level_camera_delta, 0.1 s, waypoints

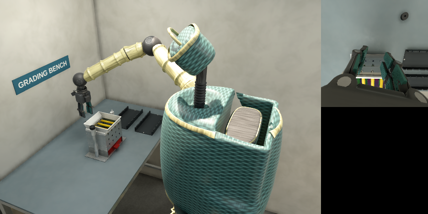R -492 871 1456, 1 100 -1, 63 0 78, 46. Base. Camera 1084, 0 50 87, 100 1 0

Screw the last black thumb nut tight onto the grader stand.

R482531542501466501500 B500500500
